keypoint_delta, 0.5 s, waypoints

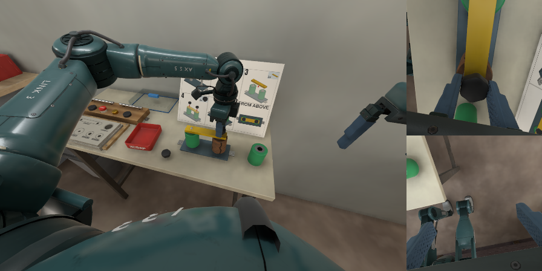R 351 220 177, 0 100 -1, 96 0 -27, 110. L 62 346 361, 0 100 0, 39 0 92, 34. Base. Head 16 46. Camera 467, 0 72 69, 100 0 0

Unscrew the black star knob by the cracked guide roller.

R500500500 L500500500506500514494500486 B500500500 E500500
